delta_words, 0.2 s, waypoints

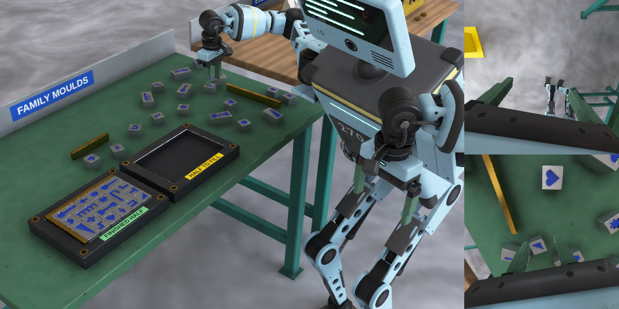R -69 927 1793, 0 100 1, -57 1 -82, 48. L 296 721 866, 0 100 0, -60 0 80, 110. Base. Camera 997, 0 57 82, 100 0 0

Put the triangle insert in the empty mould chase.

R left 2 away 6 cw 19 L right 0 B500500500
